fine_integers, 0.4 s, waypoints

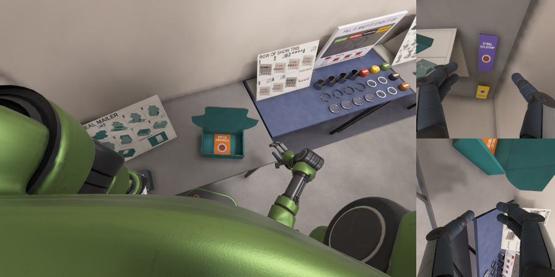R 458 -255 142, 58 49 -64, 49 42 77, 39, tips 0 -29 145, 12 27 147, -12 27 146. L 155 720 144, 19 12 -97, -58 82 -2, 96, tips 0 57 146, 12 -56 146, -12 -56 147. Base. Camera 88 16 1002, 37 9 -92, 24 -97 0
45789,-25522,14194,10791,23261,10833,3893,0,-2876,14518,1151,2718,14671,-1151,2736,14619,15513,72046,14362,-8887,27797,745,9570,0,5668,14588,1151,-5610,14647,-1152,-5615,14654,0,0,0

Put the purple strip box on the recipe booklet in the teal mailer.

45787,-25523,14190,10803,23255,10853,3934,0,-2893,14518,1151,2801,14650,-1152,2705,14626,17945,73569,7795,-8640,26350,571,9595,0,5692,14584,1151,-5617,14586,-1152,-5629,14593,-8,7,1
